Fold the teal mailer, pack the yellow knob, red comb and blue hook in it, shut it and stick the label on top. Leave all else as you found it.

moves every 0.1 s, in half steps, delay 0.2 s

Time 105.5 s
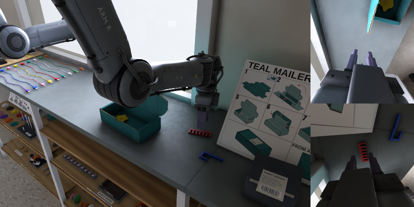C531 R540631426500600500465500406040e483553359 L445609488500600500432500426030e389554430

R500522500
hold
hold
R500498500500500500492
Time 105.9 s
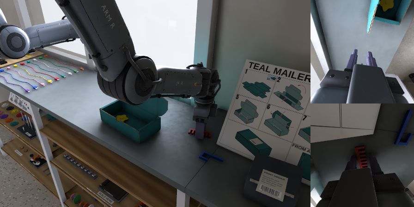C531 R539641425500600500466500406040e485552361 L445609488500600500432500426030e389554430

hold
hold
hold
hold
R500500500500500500492
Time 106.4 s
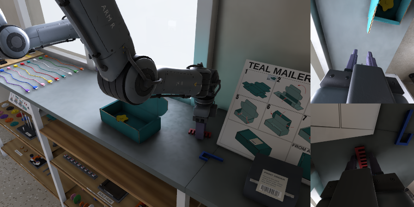C531 R539641425500600500466500406034e485552361 L445609488500600500432500426030e389554430

hold
R500500500500500500492
hold
hold
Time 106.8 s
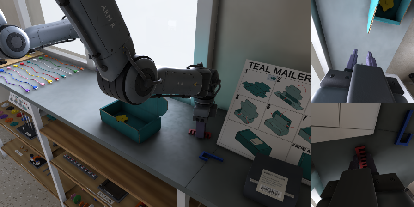C531 R539641425500600500466500406026e485552361 L445609488500600500432500426030e389554430

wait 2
R498468500
R494438498500496500500
R481438485500484500500
R468450471500472500500
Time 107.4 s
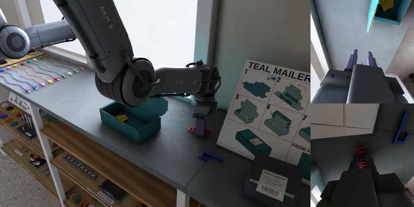C531 R539638425500600500466500406025e484553360 L445609488500600500432500426030e389554430

R461468465500466500500
R459480465498464500500
R459486465498462502500
R459486465500464502500
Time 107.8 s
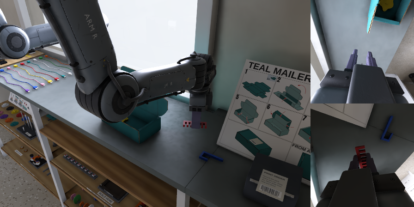C531 R532626419501600500486500401025e476556352 L445610488500600500432500426030e389554430

R459486465500464500500
R459486465500464500500
R460488467500464500500
R458488469500464500500
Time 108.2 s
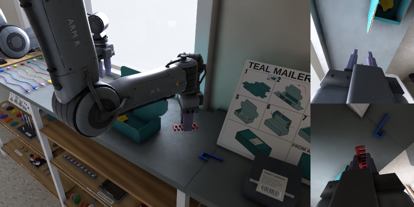C531 R523623412501600500515500401025e468558344 L445609488500600500432500426030e389554430

R455488479498464502500
R452490492498464502500
R446494520500464500500
R439500543500464500500
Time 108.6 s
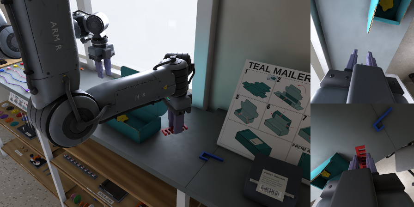C531 R513620406500600500541500409025e460558337 L445610488500600500432500426030e389554430

R435502563500464500500
R432502573500466502500
R430504575500474502500
R426508577500482500500
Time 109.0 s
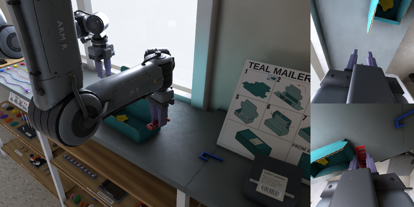C531 R499620417501600500565499424025e461558337 L445609488500600500432500426030e389554430

R428510575502490500500
R430508571
R439508560
R454506547
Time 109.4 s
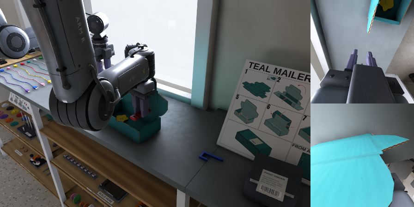C531 R484622433501600500573499432025e466558346 L445609488500600500432500426030e389554430

R476502526
R491500507500500500500
hold
hold
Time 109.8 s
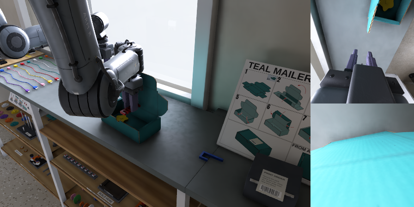C531 R476623442500600500573500432025e467557354 L445609488500600500432500426030e389554430

R502526500e517498507
R502554500
R502564500
R500560500
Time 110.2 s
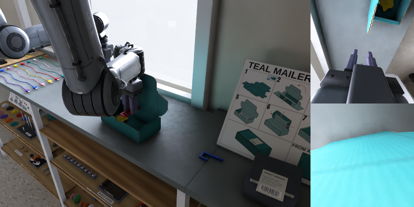C531 R476627441501600500573499432025e469556354 L445609488500600500432500426030e389554430

R500548500
R500532500500500500514
R500516500
hold
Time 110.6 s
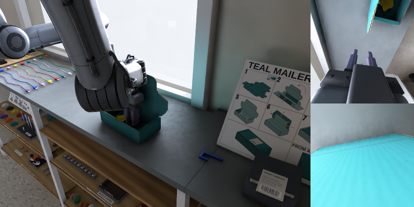C531 R476639441501600500573499432025e474556357 L445609488500600500432500426030e389554430

hold
hold
hold
R500496500
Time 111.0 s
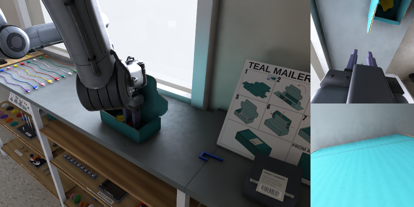C531 R476640441500600500573499432039e474555358 L445609488500600500432500426030e389554430

R498468500
R500438498
R509420491
R524420476
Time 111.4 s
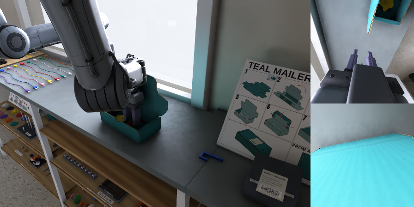C531 R476635441500600500573499432039e473556357 L445609488500600500432500426030e389554430

R546448449500500500500
R566480429
R574494419500494500500
R574496421500488500503
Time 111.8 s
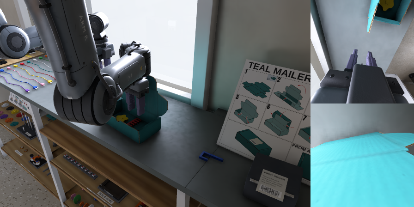C531 R483622434500600500573500432039e467557349 L445609488500600500432500426030e389554430

R565498431498478500500
R559498442498468500505
R552498450500464498500
R548498455500464498500
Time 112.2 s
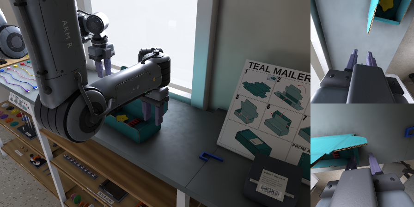C531 R498621417500600500581500442040e462558340 L445609488500600500432500426030e389554430

R545500457498462500500
R543500463498462500500
R540502471500464500500
R538504475500464500503e521500512
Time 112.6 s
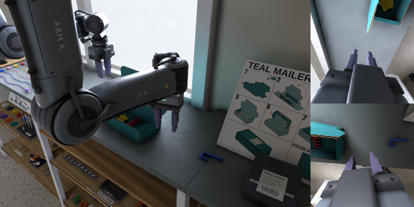C531 R508620407500600500594500467044e461558338 L445609488500600500432500426030e389554430

R536506481500464500500
R535506487500464500500
R529508488498464500500
R529508490498464500500e526498496
